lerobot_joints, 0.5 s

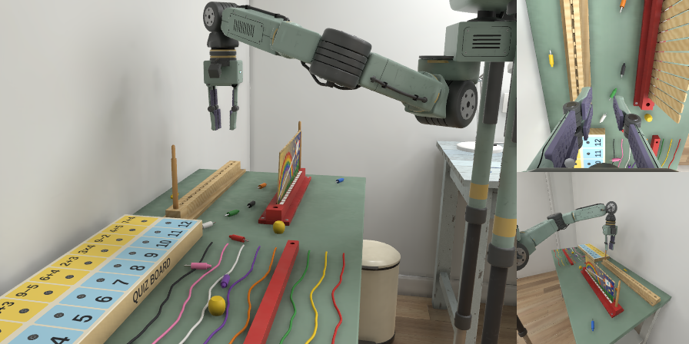R joints -54 105 76 91 -106 -103 49, 741 60 976, 0 0 -100, -100 0 0, 29. Torso joints 611. Base. Camera 395 1236 1145, 21 -95 -23, -98 -22 0
{"j1.pos": -54.4, "j2.pos": 105.2, "j3.pos": 76.2, "j4.pos": 91.1, "j5.pos": -106.3, "j6.pos": -103.0, "j7.pos": 49.5, "grip.pos": 24, "t1.pos": 610.6, "forward.pos": 0.0, "left.pos": 0.0, "turn_left.pos": 0.0}

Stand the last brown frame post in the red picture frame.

{"j1.pos": -53.8, "j2.pos": 104.5, "j3.pos": 79.0, "j4.pos": 71.9, "j5.pos": -100.7, "j6.pos": -104.7, "j7.pos": 68.9, "grip.pos": 24, "t1.pos": 610.3, "forward.pos": 0.0, "left.pos": 0.0, "turn_left.pos": 0.0}
